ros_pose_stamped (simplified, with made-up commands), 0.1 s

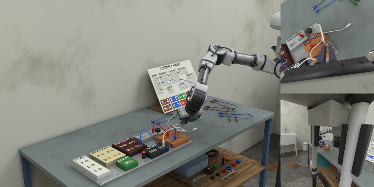R 485 501 119, 58 -27 -77, -41 -91 1, 10. Base. Camera -545 1742 772, 70 -65 -30, -68 -73 -2
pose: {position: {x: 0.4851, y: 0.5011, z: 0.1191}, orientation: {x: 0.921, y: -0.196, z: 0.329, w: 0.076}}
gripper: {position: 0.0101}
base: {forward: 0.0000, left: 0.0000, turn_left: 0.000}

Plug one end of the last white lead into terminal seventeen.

pose: {position: {x: 0.4850, y: 0.5011, z: 0.0870}, orientation: {x: 0.921, y: -0.192, z: 0.331, w: 0.076}}
gripper: {position: 0.0004}
